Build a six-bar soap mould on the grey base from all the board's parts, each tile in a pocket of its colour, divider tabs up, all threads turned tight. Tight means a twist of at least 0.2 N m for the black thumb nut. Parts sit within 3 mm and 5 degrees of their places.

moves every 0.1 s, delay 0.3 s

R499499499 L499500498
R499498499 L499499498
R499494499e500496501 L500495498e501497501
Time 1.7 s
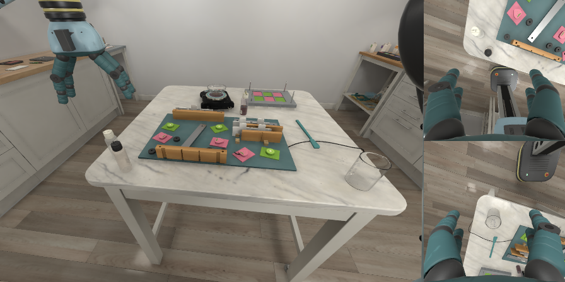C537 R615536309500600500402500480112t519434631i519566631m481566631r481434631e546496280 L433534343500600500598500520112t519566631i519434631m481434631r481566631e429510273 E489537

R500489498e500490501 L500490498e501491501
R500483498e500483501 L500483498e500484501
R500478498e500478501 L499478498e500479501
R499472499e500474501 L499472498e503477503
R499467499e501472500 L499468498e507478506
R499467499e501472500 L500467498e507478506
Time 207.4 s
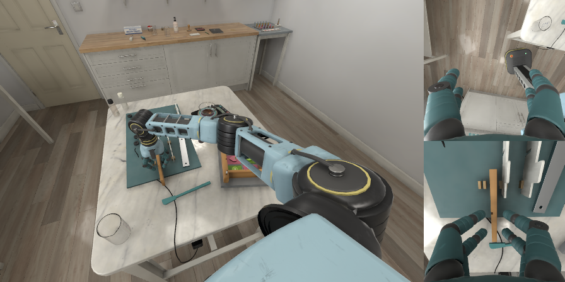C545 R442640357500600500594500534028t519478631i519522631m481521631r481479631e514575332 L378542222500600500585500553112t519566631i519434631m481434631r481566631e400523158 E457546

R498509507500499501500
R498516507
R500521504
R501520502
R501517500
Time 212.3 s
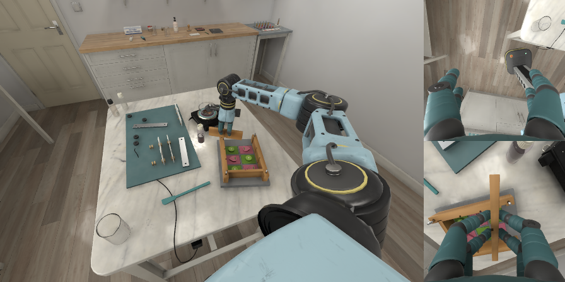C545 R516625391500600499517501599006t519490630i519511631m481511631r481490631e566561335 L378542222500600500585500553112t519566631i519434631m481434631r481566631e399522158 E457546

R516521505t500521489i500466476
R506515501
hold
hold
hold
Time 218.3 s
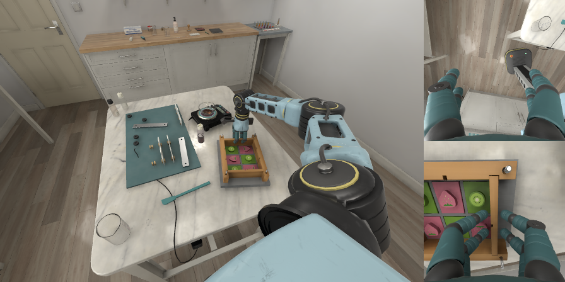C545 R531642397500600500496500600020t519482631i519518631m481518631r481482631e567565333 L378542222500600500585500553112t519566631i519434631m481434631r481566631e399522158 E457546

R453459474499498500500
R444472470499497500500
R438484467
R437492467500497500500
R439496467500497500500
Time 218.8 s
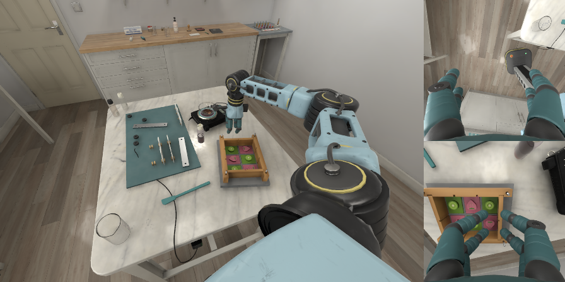C545 R518621391500600500494500600020t519482631i519518631m481518631r481482631e570560333 L378542223500600500585500553112t519566631i519434631m481434631r481566631e399522158 E457546

R444496470
R456494476500498501500
R468493482
R483495489
hold
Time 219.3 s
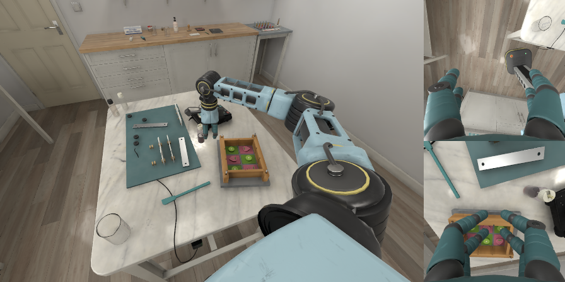C545 R494618378500600500490500600020t519482631i519518631m481518631r481482631e560563337 L378542222500600500585500553112t519566631i519434631m481434631r481566631e399522158 E457546

hold
hold
hold
hold
B500501499
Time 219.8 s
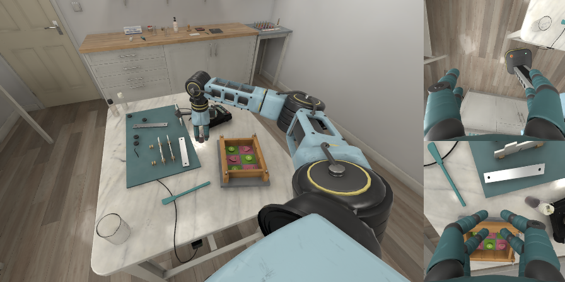C545 R487616375500600500489500599020t519482631i519518631m481518631r481482631e555563338 L378542222500600500585500553112t519566631i519434631m481434631r481566631e399522158 E457546

B501506496
B502514491
B504523486
R497498497 B506530482
B507537478
B508543474
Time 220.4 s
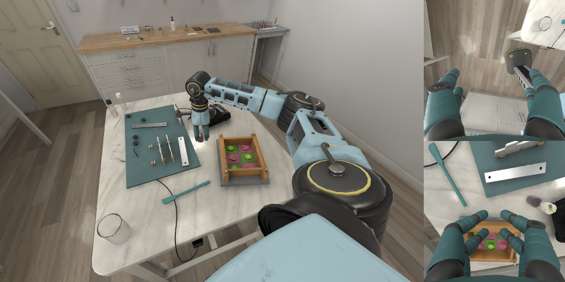C545 R487616375499600500489500599020t519482631i519518631m481518631r481482631e554563338 L378541222499600500585501553112t519566631i519434631m481434631r481566631e399522157 E457546

B509548470
B510553467
B511557465
B512560463
B512563461
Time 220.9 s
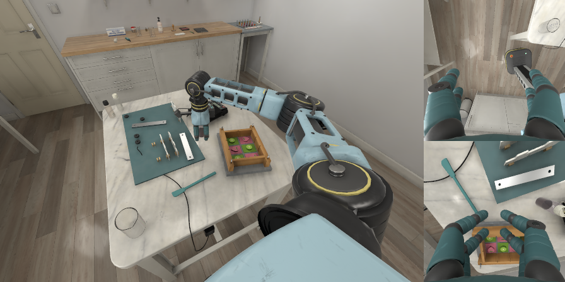C545 R487616375499600500489500599020t519482631i519518631m481518631r481482631e556564340 L378542222500600500585500553112t519566631i519434631m481434631r481566631e402522158 E457546

B513565460
B513566459
B513565459
B513564460
B512562462
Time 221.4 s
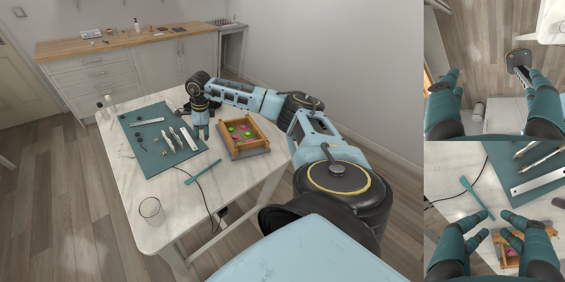C545 R487616375499600500489500599020t519482631i519518631m481518631r481482631e556564341 L378542223500600500585500553112t519566631i519434631m481434631r481566631e403522159 E457546

B512560464
B511556466
B510551468
B509546471
B508540475
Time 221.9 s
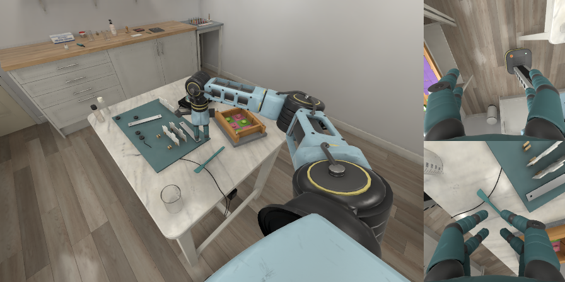C545 R487616375499600500489500599020t519482631i519518631m481518631r481482631e556564341 L378542223500600500585500553112t519566631i519434631m481434631r481566631e403522159 E457546

B506534479
B504527483
B503520488
B502512493
B501505496
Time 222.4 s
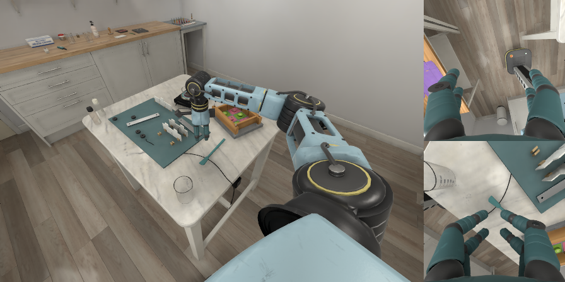C545 R488616375500600500489500599020t519482631i519518631m481518631r481482631e557563340 L378542223500600500585500553112t519566631i519434631m481434631r481566631e402522159 E457546

B504504497
B510508493
B517514488
B523520483
B529525479
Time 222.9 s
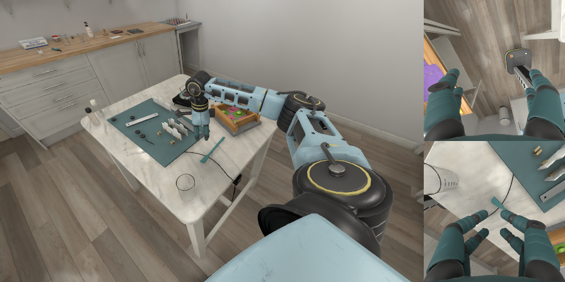C545 R487616375499600500489500599020t519482631i519518631m481518631r481482631e555564338 L378541223500600500585500553112t519566631i519434631m481434631r481566631e399522158 E457546

B536529475
B541533471
B545537468
B548539465
B551541463
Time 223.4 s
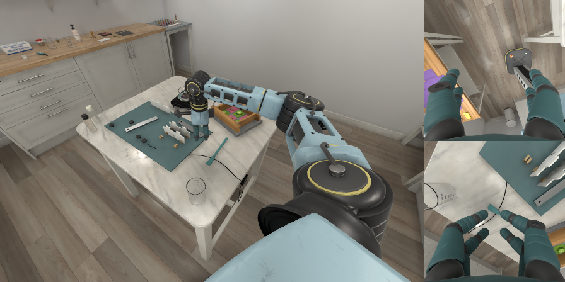C545 R487616375499600500489500599020t519482631i519518631m481518631r481482631e556564339 L378542223500600500585500553112t519566631i519434631m481434631r481566631e402522157 E457546

B553543462
B554544462
B554543462
B552542463
R502500500 B550540464
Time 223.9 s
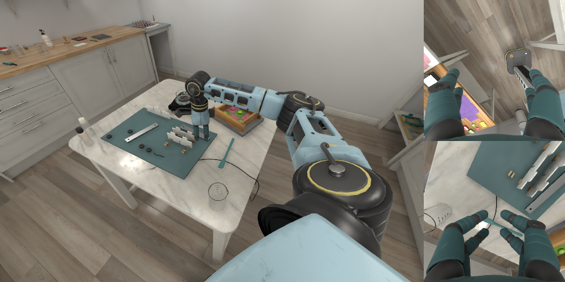C545 R487616375499600500489500599020t519482631i519518631m481518631r481482631e557564339 L378542223500600500585500553112t519566631i519434631m481434631r481566631e404522156 E457546

B547538466
B544536469
B539532472
B534527476
B527523480
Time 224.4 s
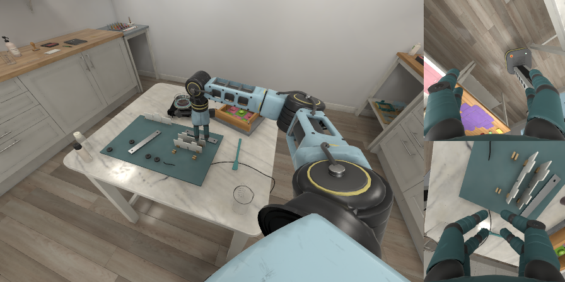C545 R488616375500600500489500599020t519482631i519518631m481518631r481482631e558563338 L378542222500600500585500553112t519566631i519434631m481434631r481566631e404522156 E457546

B521518485
B514512489
B508506494
hold
hold
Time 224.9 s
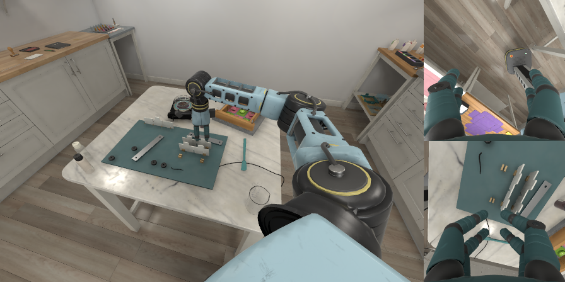C545 R488616375500600500489500599020t519482631i519518631m481518631r481482631e557563338 L378542222500600500585500553112t519566631i519434631m481434631r481566631e402523157 E457546

hold
hold
hold
hold
hold
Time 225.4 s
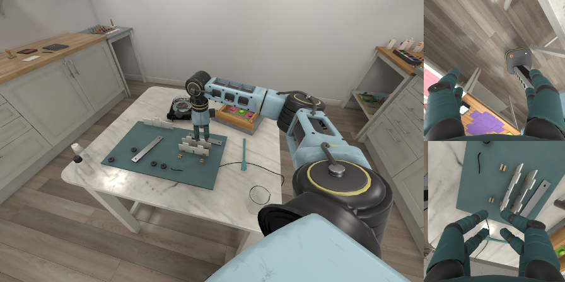C545 R487616375499600500489500599020t519482631i519518631m481518631r481482631e555563338 L378541222500600500585500553112t519566631i519434631m481434631r481566631e399523158 E457546

hold
hold
B502500499
B507499498
B515498496
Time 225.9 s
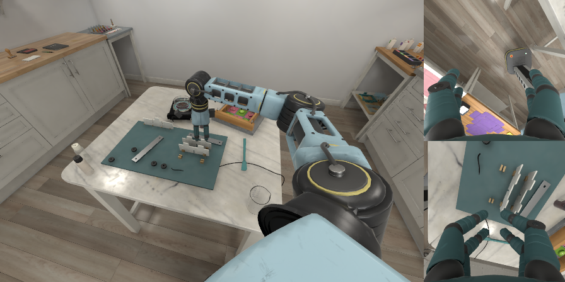C545 R487616375499600500489500599020t519482631i519518631m481518631r481482631e555564338 L378542222500600500585500553112t519566631i519434631m481434631r481566631e399522158 E457546

B523498493
B530497491
B537496489
B543495487
B547495485
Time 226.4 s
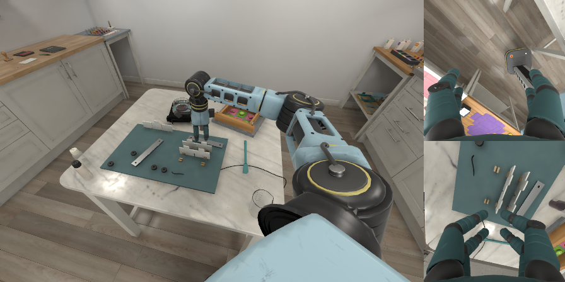C545 R487616375499600500489499599020t519482631i519518631m481518631r481482631e555564338 L378542223500600500585500553112t519566631i519434631m481434631r481566631e400522157 E457546

B550495485
B553494484
B556494483
B556494483
B555494483
